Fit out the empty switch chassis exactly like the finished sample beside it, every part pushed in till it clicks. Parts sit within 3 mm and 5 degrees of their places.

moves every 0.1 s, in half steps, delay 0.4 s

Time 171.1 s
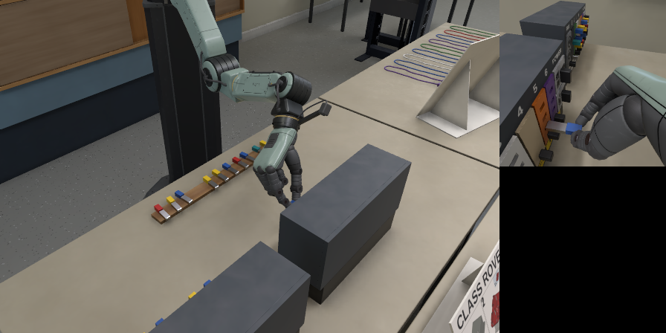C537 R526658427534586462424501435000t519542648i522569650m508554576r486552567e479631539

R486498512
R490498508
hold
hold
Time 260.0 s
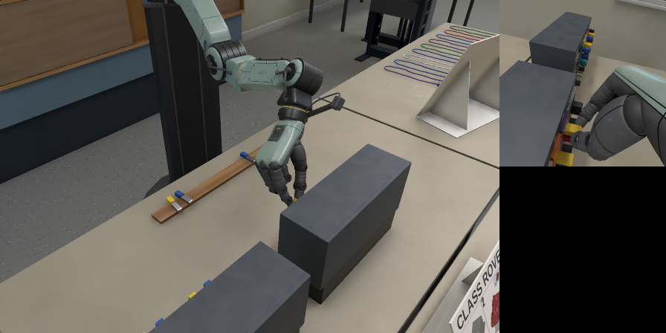C537 R526646415528591468424500435001t518541648i522568650m508554576r486552567e484616526

R501502498500500500500
hold
hold
hold
R501500498
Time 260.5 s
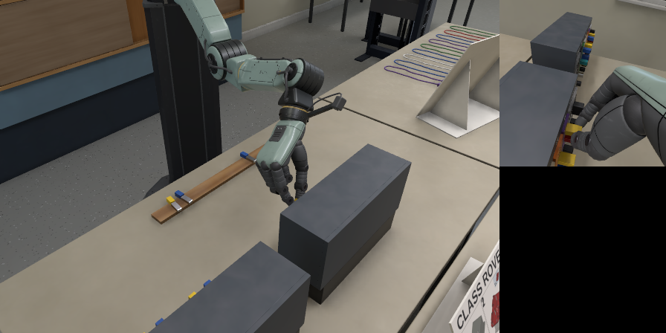C537 R526646415528591468424500435001t518541648i522568650m508554576r486552567e485615526

hold
hold
hold
R500500500
hold
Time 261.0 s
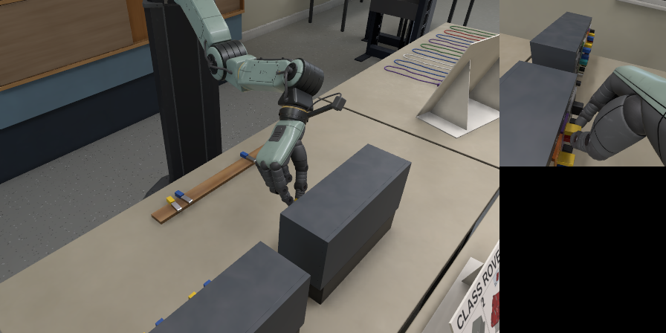C537 R526646415527591468424500435001t519541648i522568650m508554576r486552567e484615526

hold
hold
Rt504514496i502486495
Rt502505499i501495499
Rt500499500i500501500
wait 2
Rt501500500i500501500
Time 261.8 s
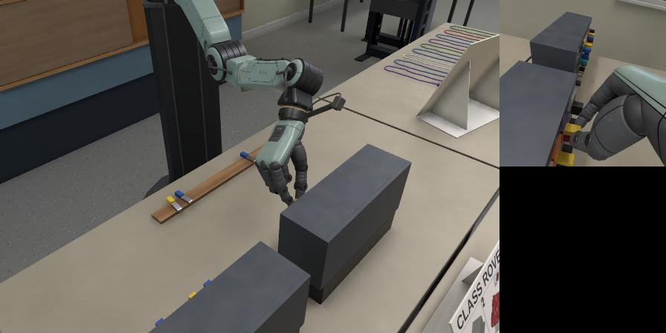C537 R526646415528591468424500434002t519540649i522568651m508554576r486552567e484616526

Rt501498500i500503500
Rt500495500i499505500
Ri499504500
Rt500499500i499504500m500498504r500498505
R499500502t501502500i500502500m500497505r500497507
R485504521500498500500m500499508r500497508
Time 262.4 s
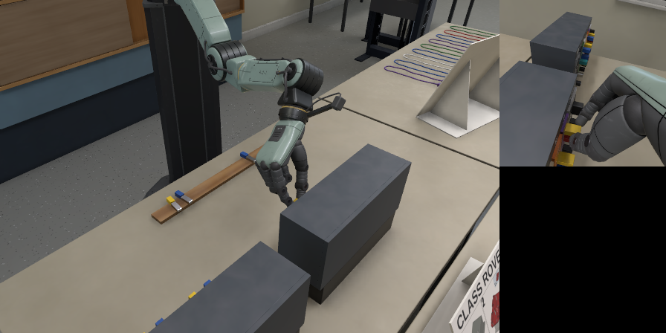C537 R526646415528591468424500435006t519538649i522571650m508554576r486552567e484616526

R471508543r500499507
R464512560m500500504r500500505
R466518575m500500503r500500503
R468526588500498500500m500500503
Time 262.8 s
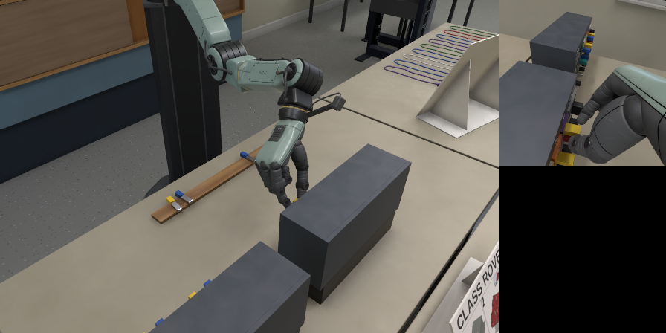C537 R525646415528591468425500434008t519536649i521576650m508551580r487549573e484616526

R469530594m500500503r500500501
R471530595502498501500m500501502
R470530596m500501502
R468528595502498501500
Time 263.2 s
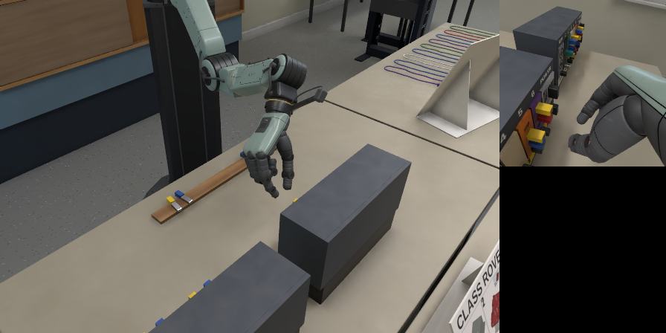C537 R518649430528590468425500434008t520537649i521576650m508551586r487549579e478629536

R469528594
R469530594503498502500
R471530595
R469530594502498501500
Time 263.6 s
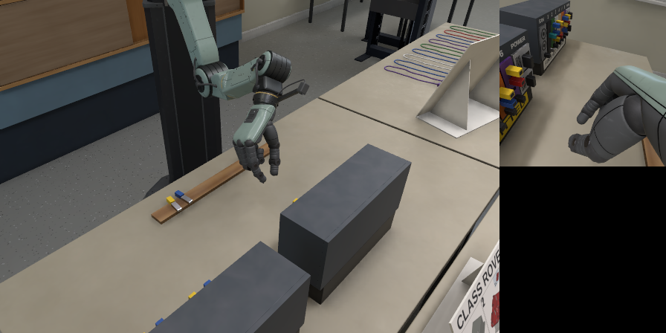C537 R511655450529590468426499433008t520537649i521576650m508552589r486549580e470642552

R469530594
R468530595503498499500
R470530596
R468528595502498501500
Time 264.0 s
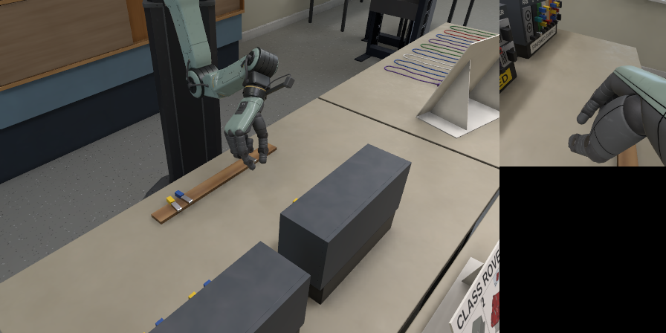C537 R505661471529591469427499432008t520537649i521576650m508552590r486549580e461651569

R469528594
R471528590502498501500
R474526582
R478520564502498501500
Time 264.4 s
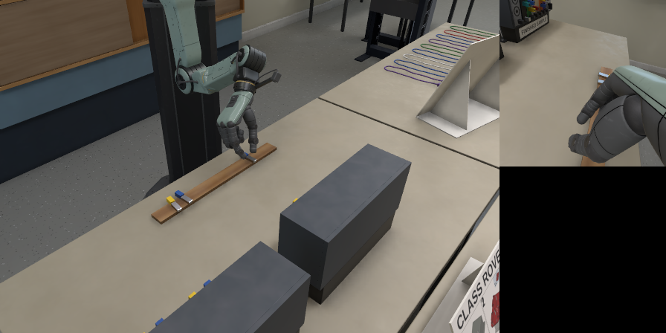C537 R498667492529591469428500431008t520537649i521576650m508552590r486549580e448656585

R486512534
hold
hold
hold
